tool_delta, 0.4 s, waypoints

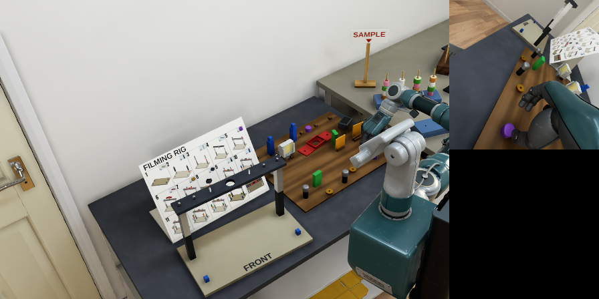R 437 1252 1445, -4 100 -2, -86 -5 -50, 40, tips 15 20 124, 24 74 126, 6 74 125, -10 40 66, -21 39 60. Base. Camera 2085, -7 64 77, 99 11 0

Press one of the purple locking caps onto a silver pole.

R497485519501500496499t500500500i500500500m500499500r500500500l500500500
